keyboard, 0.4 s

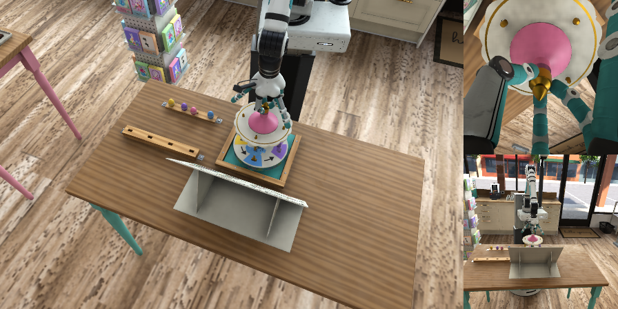R 104 813 727, 0 100 0, 54 0 84, 21, tips 0 -17 146, 100 -33 140, 10 16 146, -12 15 147, -99 -33 140. Base. Camera 1061, 0 83 55, 100 1 0

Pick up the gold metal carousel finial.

> f7 x15 thumb -1 -1 1 ring 1 0 -1
